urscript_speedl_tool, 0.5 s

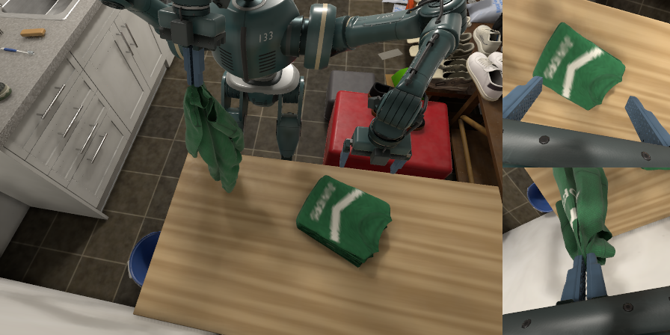R -145 415 439, -15 92 -36, 93 0 -37, 4. L 236 645 353, 0 100 0, 98 0 -19, 110. Base. Camera 1738, -7 87 48, 100 8 0

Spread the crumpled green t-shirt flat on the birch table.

speedl(in_tool([0.000, 0.000, 0.000, 0.00, 0.00, 0.00]), a=5) # right
rq_move(240) # right
speedl(in_tool([0.000, 0.000, 0.000, 0.00, 0.00, 0.00]), a=5) # left
rq_move(0) # left
set_base([0.000, 0.000, 0.000])
